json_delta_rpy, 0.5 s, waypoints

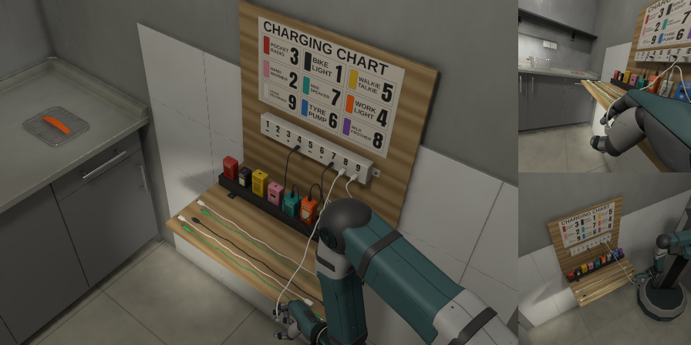R 245 -440 850, 51 -37 -77, -19 -93 32, 14, tips 15 26 124, 15 67 126, 7 44 74. Base. Camera 510 200 1989, -24 -70 -67, -94 33 0

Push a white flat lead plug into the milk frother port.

{"arm": {"position": {"x": -0.9, "y": -26.5, "z": 4.5}, "rotation": {"roll": -4.2, "pitch": 30.6, "yaw": 15.3}, "thumb": {"thumb_x": -0.1, "thumb_y": 0.0, "thumb_z": 0.0}, "index": {"index_x": -0.1, "index_y": 0.1, "index_z": -0.3}, "middle": {"middle_x": 0.0, "middle_y": 0.2, "middle_z": -0.3}}}
